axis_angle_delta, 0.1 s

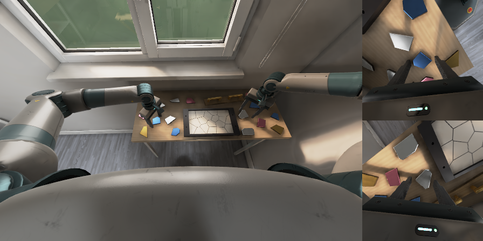R 515 -432 43, 0 0 -100, 64 77 0, 74. L 486 151 17, 0 0 -100, -85 52 0, 82. Base. Camera 120 -3 700, 47 -1 -88, -2 -100 0

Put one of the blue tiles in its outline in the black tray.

right position: 0.0 0.0 0.0
left position: 0.0 0.1 -0.1; rotation: 0.63 0.77 0.15 0.1; gripper: 4.2
base: 0.0 0.0 0.0
